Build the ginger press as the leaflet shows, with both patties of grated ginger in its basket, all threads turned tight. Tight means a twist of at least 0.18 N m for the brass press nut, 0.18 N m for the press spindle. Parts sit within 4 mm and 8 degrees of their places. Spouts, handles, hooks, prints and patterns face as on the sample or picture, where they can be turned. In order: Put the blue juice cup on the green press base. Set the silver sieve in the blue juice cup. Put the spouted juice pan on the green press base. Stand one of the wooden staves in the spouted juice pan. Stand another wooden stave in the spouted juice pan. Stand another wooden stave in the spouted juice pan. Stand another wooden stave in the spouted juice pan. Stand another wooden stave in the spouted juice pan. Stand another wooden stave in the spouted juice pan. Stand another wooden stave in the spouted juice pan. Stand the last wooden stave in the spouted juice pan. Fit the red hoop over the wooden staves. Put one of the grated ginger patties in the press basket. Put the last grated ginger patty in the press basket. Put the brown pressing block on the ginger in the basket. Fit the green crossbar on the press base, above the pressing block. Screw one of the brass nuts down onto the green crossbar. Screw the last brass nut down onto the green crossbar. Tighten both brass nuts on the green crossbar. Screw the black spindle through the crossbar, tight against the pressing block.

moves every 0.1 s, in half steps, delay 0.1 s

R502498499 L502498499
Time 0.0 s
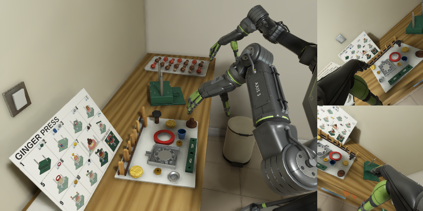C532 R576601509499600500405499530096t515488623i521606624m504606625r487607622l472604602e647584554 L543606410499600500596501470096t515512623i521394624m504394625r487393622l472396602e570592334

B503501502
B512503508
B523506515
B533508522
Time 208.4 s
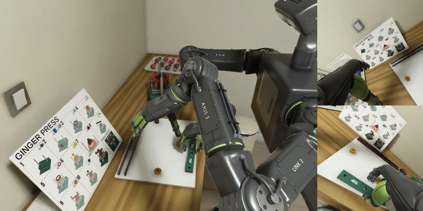C532 R535671435498600500402498521042t515518624i524575626m506576625r490540566l478539559e535596496 L501606383499600500600501491096t515512623i521394624m504394625r487393622l472396602e545591314

hold
hold
hold
hold
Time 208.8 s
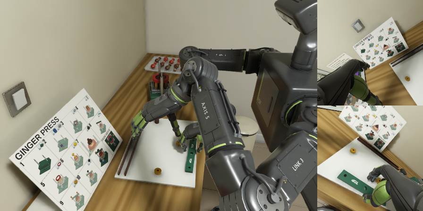C532 R535671435498600500402498521042t515518624i524575626m506576625r490540566l478539559e535596497 L501606383499600500600501491096t515512623i521394624m504394625r487393622l472396602e545591314

R502498504
hold
R502498504
hold
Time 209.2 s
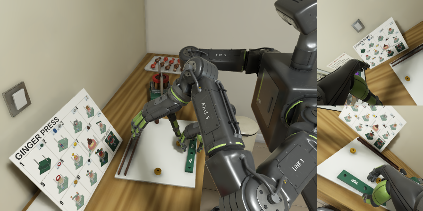C532 R535671436498600500402498521042t515518624i524575626m506576625r490540566l478539559e535596497 L501606383499600500600501491096t515512623i521394624m504394625r487393622l472396602e545591314

hold
R504504503499498498500
R505512502
R505520502499500498500
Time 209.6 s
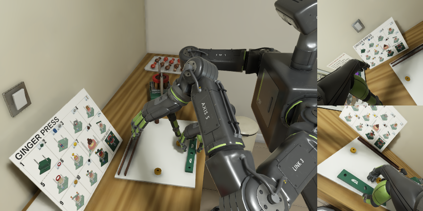C532 R535672436499600499402499520042t515518624i524575626m506576625r490540566l478539559e536597497 L501606383499600500600501491096t515512623i521394624m504394625r487393622l472396602e545591314

R504524500t500504500i500496500m500496500
R503520501t501510499i500494499m500495499r500500499
R503514501t500503500i500497500m500496500r500501500
R503506501t501512497i499493498m500494498r500500499l500500499
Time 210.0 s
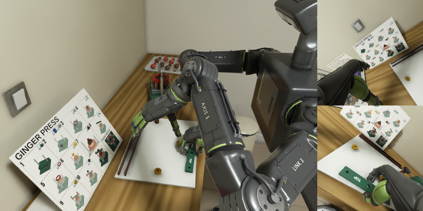C532 R535677436499600499402500521031t516525624i524571625m506571625r490540566l478539559e536600497 L501606383499600500600501491096t515512623i521394624m504394625r487393622l472396602e545591314

Rt499498500i500501500m500500501r500500501l501500500
Rm500501500
Rt500502500i500499500m500498500
Rt502520495i499490498m500491497r500501498l500500498
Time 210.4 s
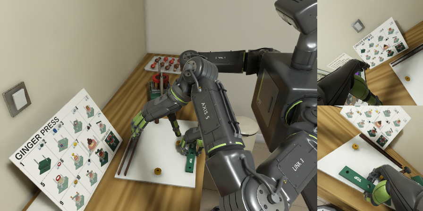C532 R536677436499600499402499521032t515524624i523571625m506570625r490540566l479539559e536600497 L501606383499600500600501491096t515512623i521394624m504394625r487393622l472396602e545591314

Rt504535487i498482495m499483494r500500497
Rt504537484i498481494m499482492l500500497
Rt504536484i498480494m499481492r500500497l501500497
Rm500480492r500500497
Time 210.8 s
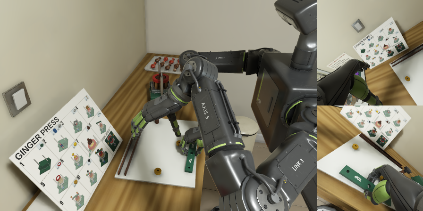C532 R535677436499600499402499521024t516529623i523568625m506568624r490540563l479539556e536600497 L501606383499600500600501491096t515512623i521394624m504394625r487393622l472396602e545591314

Rr500500497l501501498
Rt504536483r500500497l500500498
hold
Rm498481492r500501497l500500498
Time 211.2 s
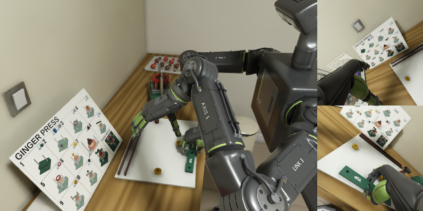C532 R535677436499600499402500521024t516529624i524567625m507568625r490540560l479539554e536600497 L501606383499600500600501491096t515512623i521394624m504394625r487393622l472396602e545591314

R501490502
R500478504
R496464513r500501498l500501499e503470519
R490454525500498500500e508454534 Le497504504
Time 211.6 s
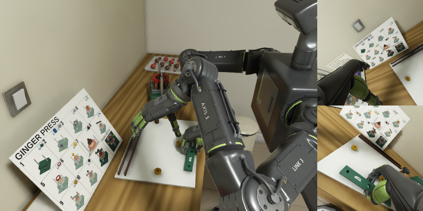C532 R535673437499600499402500521024t516529623i523568625m506568625r490541558l479540552e536597499 L501606383499600500600501491096t515512623i521394624m504394625r487393622l472396602e545591314

R481440543500496500500e521442563
R472426559500494500500t503536483r499501499l500501499e537430587
R468422574500492500500e558430605
R464418583498492501500e578432610
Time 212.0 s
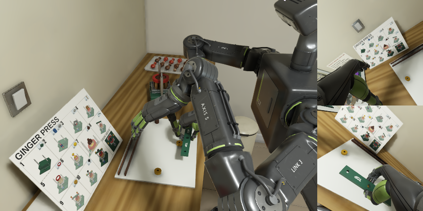C532 R529659449499600499401500516024t516529623i523568625m506568625r490542556l478541551e544583516 L501606383499600500600501491096t515512623i521394624m504394625r487393622l472396602e544592315

R466422591500492500500e595444611
R465426594500492500500e605460601
R465432599500492500500e611478591
R464436601500492500500e611494578
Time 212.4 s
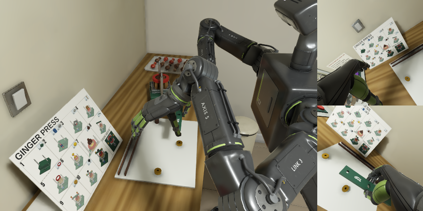C532 R520643470500600499401500510024t515529623i523568625m506568625r490542556l478541551e566574539 L501606383499600500600501491096t515512623i521394624m504394625r487393622l472396602e544592314

R466440605501492502500e606504563
R468446608501492502500
R470452609500492500500
R471456611502492499500
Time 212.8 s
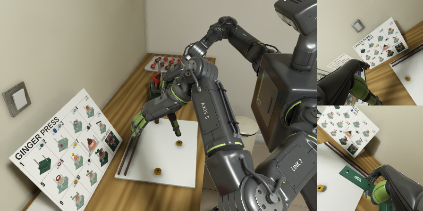C532 R513631493500600498400500504024t515529623i523568625m506568625r490542556l478541551e588578551 L501606383499600500600501491096t515512623i521394624m504394625r487393622l472396602e544592315

R473462615503492501500
R475466618501492502500
R478472616501494502500
R480476620503494501500e525508505
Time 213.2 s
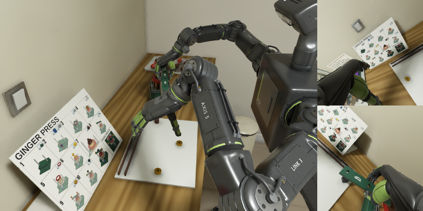C532 R506624519499600498400499499024t515529623i523568625m506568625r490542556l478541551e599583555 L501606383499600500600501491096t515512623i521394624m504394625r487393622l472396602e544592315

R483482621503494501500
R484484618501494502500
R488492618502494499500
R492498612503494501500
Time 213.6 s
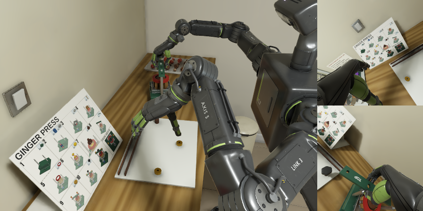C532 R502622546500600498400500495024t515529623i523568625m506568625r490542556l478541551e601585556 L501606383499600500600501491096t515512623i521394624m504394625r487393622l472396602e544592315

R494504590
R496510572503498501500
R499512543
R500512518
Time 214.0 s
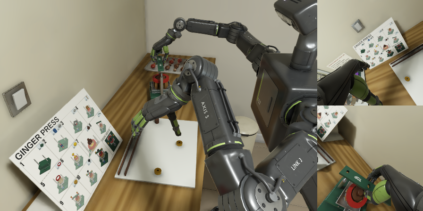C532 R501625563499600499400499493024t515529623i523568625m506568625r490542556l478541551e599585555 L501606383499600500600501491096t515512623i521394624m504394625r487393622l472396602e544592314

R500504504
hold
R503496496
hold
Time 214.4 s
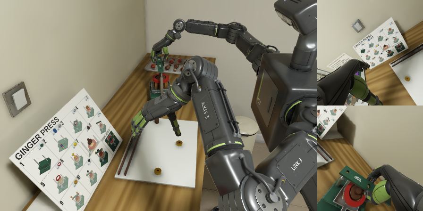C532 R501626563499600499400499493024t515529623i523568625m506568625r490542556l478541551e599586555 L501606383499600500600501491096t515512623i521394624m504394625r487393622l472396602e544592314

hold
R501496497500498500500
R503498496
R508504494500496500500
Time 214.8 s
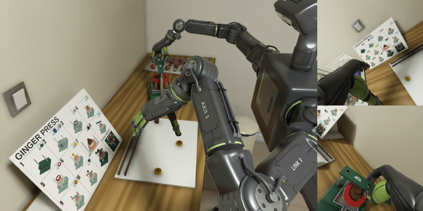C532 R501626563499600499400499492024t515529623i523568625m506568625r490542556l478541551e599586555 L501606383499600500600501491096t515512623i521394624m504394625r487393622l472396602e544592315

R511506495
R507506496
R504508498
R503510496
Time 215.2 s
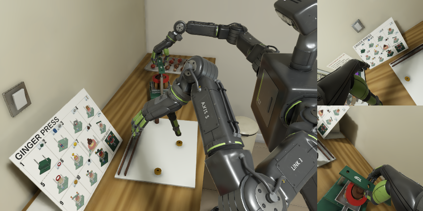C532 R502629563499600499400499490024t515529623i523568625m506568625r490542556l478541551e600587556 L501606383499600500600501491096t515512623i521394624m504394625r487393622l472396602e544592315

R503510496
R501510497e497496499
R502510499e502498499
R503508496
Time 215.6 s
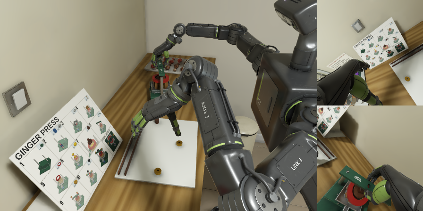C532 R502632563499600499400499490024t515529623i523568625m506568625r490542556l478541551e600587556 L501606383499600500600501491096t515512623i521394624m504394625r487393622l472396602e544592315

R503510496
R503510496
R504508498
hold
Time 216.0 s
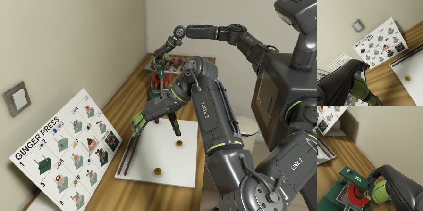C532 R502635563499600499400499490024t515529623i523568625m506568625r490542556l478541551e601588556 L501606383499600500600501491096t515512623i521394624m504394625r487393622l472396602e544592314

hold
R501498497t501519494i499489497m500490496
Rt499500500i500499500m500499500
Rt500498500i500502500m500502500
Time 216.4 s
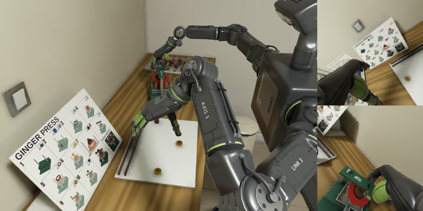C532 R502635563499600499400499490025t515528624i523568625m506568625r490542556l478541551e600587556 L501606383499600500600501491096t515512623i521394624m504394625r487393622l472396602e544592315

Rt500497500i500504500m500504500
Rt500493500i500507500m500507500r500499502l500499501
Rt500492500i500507500m500507500r501497503l501497503
Rt500494500i500502500m500502500r500499506l501498505
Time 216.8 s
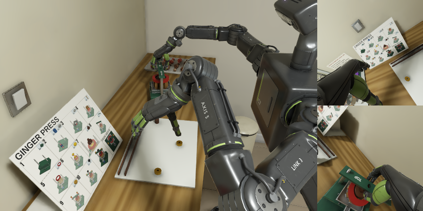C532 R502635563500600499400499490039t515521624i524575625m506575625r490541558l478540552e600587556 L501606383499600500600501491096t515512623i521394624m504394625r487393622l472396602e544592315

Rt500498500r500499504
R502492499r500500503
R502486499r500500502l500501503
R501480497r500500502l500500504
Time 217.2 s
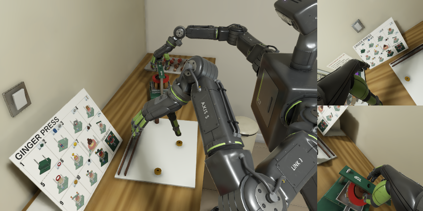C532 R502634563499600499400499490040t515519624i523574625m506574625r490540562l479539556e600587556 L501606383499600500600501491096t515512623i521394624m504394625r487393622l472396602e544592315

R503478496r500500502l500500503
R503480496r500500502
Rr500500502
Rr500500502
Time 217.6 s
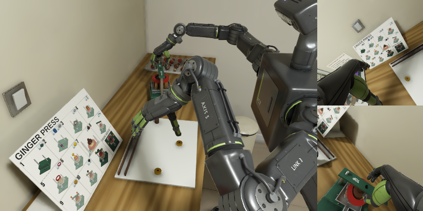C532 R502631563499600499400499490040t515519624i523574625m506574625r490540565l478539559e600587556 L501606383499600500600501491096t515512623i521394624m504394625r487393622l472396602e544592315

hold
hold
hold
hold
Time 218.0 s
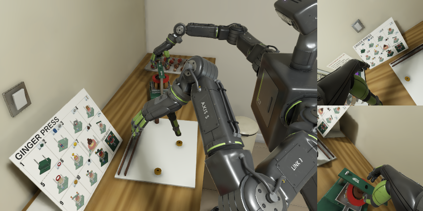C532 R502631563499600499400499490040t515519624i523574625m506574625r490540566l478539559e600587556 L501606383499600500600501491096t515512623i521394624m504394625r487393622l472396602e544592315

R502496495
hold
hold
hold
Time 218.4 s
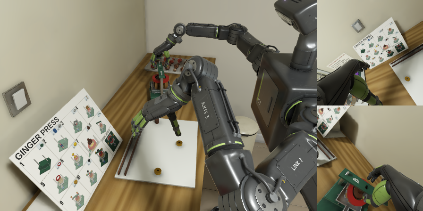C532 R502631562500600499400499490040t515519624i523574625m506574625r490540566l478539559e600587556 L501606383499600500600501491096t515512623i521394624m504394625r487393622l472396602e544592315

Rt500500501i500501501m500499500
Rt500493502i499509502m500491496
R503498496t500482502i496521502m499478480
Rt500473499i495525499m500472461
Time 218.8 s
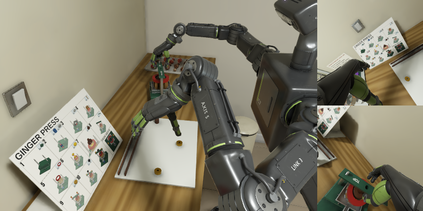C532 R502631562499600499400499490047t515512626i522584628m505564619r490540566l478539559e600587556 L501606383499600500600501491096t515512623i521394624m504394625r487393622l472396602e544592315

Rt500476497i494522496m501480456
Ri495511496m501492471
Rt500493498
Rm500499496
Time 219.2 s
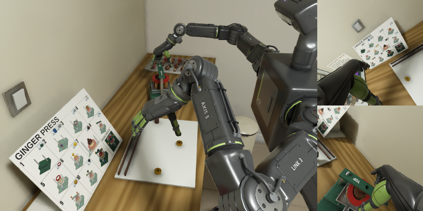C532 R502631562499600499400499490069t515489623i516601625m506544577r490540566l478539559e600587556 L501606383499600500600501491096t515512623i521394624m504394625r487393622l472396602e544592315

hold
Rm500500498
hold
hold
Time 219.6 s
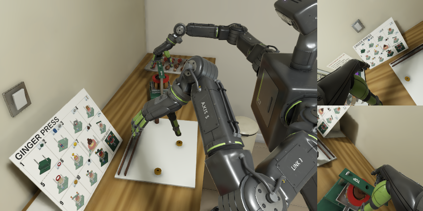C532 R502631562499600499400499490069t515488623i515601625m506544574r490540566l478539559e600587556 L501606383499600500600501491096t515512623i521394624m504394625r487393622l472396602e544592315

hold
hold
hold
hold
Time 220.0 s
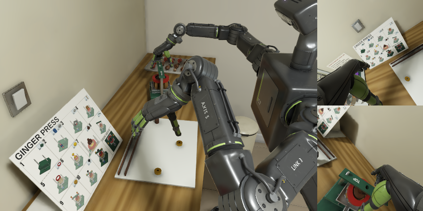C532 R502631562499600499400499490070t515488623i515601625m506544574r490540566l478539559e600587556 L501606383499600500600501491096t515512623i521394624m504394625r487393622l472396602e544592315

R504488496t500513502i499494500
R506478490t500518502i499489500
R507472470i500491500
R506474445t500511500
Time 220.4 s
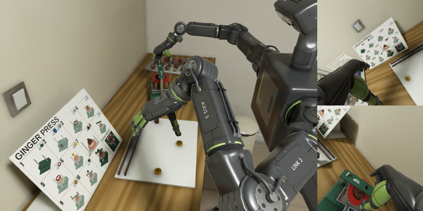C532 R503628560499600499400499490049t515503625i515590626m506544574r490540566l478539559e601587556 L501606383499600500600501491096t515512623i521394624m504394625r487393622l472396602e544592315

R506486419t500511500i500494499
R504498397t500512500i500490500e502492499
R500508386t500511500i500490500e492488497
R500514381i500489500e482486496
